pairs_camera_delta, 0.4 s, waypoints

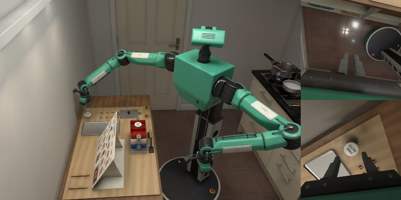R -509 67 1980, -2 82 57, 24 -55 80, 57. L 265 395 1304, -2 82 57, -8 -57 82, 14. Base. Camera 1308, 2 -82 -57

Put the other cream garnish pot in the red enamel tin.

R: position x=+0 y=+23 z=+17 grip=+8 | L: position x=+1 y=+0 z=+0 rotation rx=+0.2 ry=+0.4 rz=+0.2 | base forward=+0 left=+0 turn_left=+0.0
